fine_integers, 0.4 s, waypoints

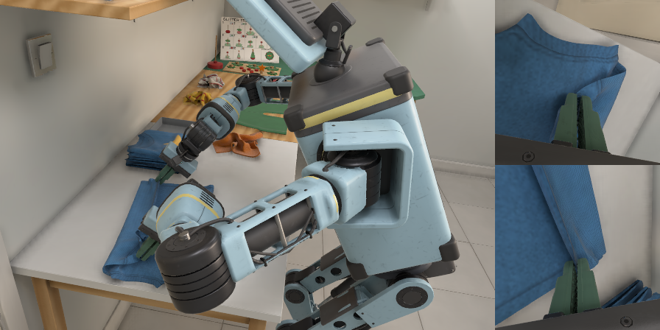R 578 -117 30, 61 8 -79, 78 9 61, 3. L 498 220 32, 57 8 -82, 81 11 58, 4. Base. Camera 197 889 691, 9 -87 -49, -98 -15 9
57770,-11673,2995,17429,19667,6835,311,49818,22018,3225,17598,20051,6363,407,0,0,0

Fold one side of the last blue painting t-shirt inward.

57620,-11731,3016,17693,19965,6429,1111,49663,21967,3141,17832,20296,6048,1907,-20,-1,0
